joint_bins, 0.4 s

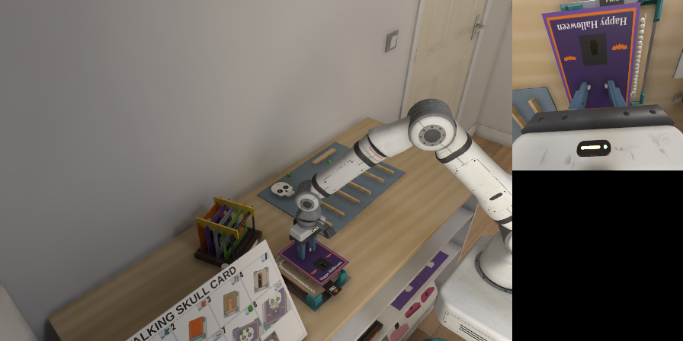R joints -32 39 99 0 41 34, 533 297 64, 1 0 -100, 3 100 0, 37. Torso joints 543. Base. Camera -34 1005 1049, 59 -54 -59, -70 -71 -5

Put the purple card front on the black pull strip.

120 135 119 126 131 135 64 128 128 128 128
